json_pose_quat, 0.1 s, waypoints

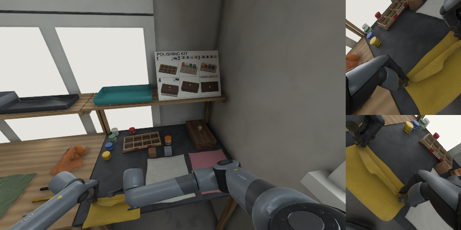R 509 -10 29, -29 3 -96, 95 -8 -29, 0, tips 16 39 124, 24 52 125, 6 53 126, -13 47 121. L 585 177 30, -26 12 -96, -87 40 28, 0, tips 17 -41 123, 24 -51 125, 6 -49 126, -13 -47 121. Base. Head -25 32. Camera 132 -38 720, 77 -36 -53, -42 -91 0
{"right": {"position": [0.509, -0.010, 0.029], "rotation": [0.111, -0.729, -0.668, 0.096], "gripper": 0.000, "thumb": [0.016, 0.039, 0.124], "index": [0.024, 0.052, 0.125], "middle": [0.006, 0.053, 0.126], "ring": [-0.013, 0.047, 0.121]}, "left": {"position": [0.585, 0.177, 0.030], "rotation": [0.078, 0.534, -0.833, -0.120], "gripper": 0.000, "thumb": [0.017, -0.041, 0.123], "index": [0.024, -0.051, 0.125], "middle": [0.006, -0.049, 0.126], "ring": [-0.013, -0.047, 0.121]}, "base": [0.000, 0.000, 0.000], "head": [-0.438, 0.559]}

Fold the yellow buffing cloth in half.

{"right": {"position": [0.511, -0.011, 0.027], "rotation": [0.123, -0.727, -0.667, 0.109], "thumb": [0.020, 0.069, 0.111], "index": [0.022, 0.033, 0.117], "middle": [0.006, 0.042, 0.121], "ring": [-0.012, 0.047, 0.121]}, "left": {"position": [0.587, 0.176, 0.028], "rotation": [0.088, 0.532, -0.831, -0.137], "thumb": [0.021, -0.066, 0.111], "index": [0.022, -0.033, 0.117], "middle": [0.006, -0.040, 0.121], "ring": [-0.013, -0.048, 0.121]}}
